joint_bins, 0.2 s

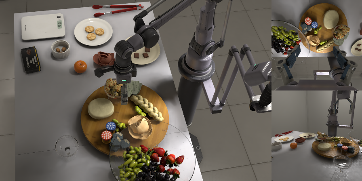R joints -28 8 102 0 90 30, 376 199 1050, 0 0 -100, -3 -100 0, 97. Camera 538 1040 2256, -14 -56 -81, -98 18 5

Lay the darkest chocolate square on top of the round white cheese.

139 117 137 128 128 140 219
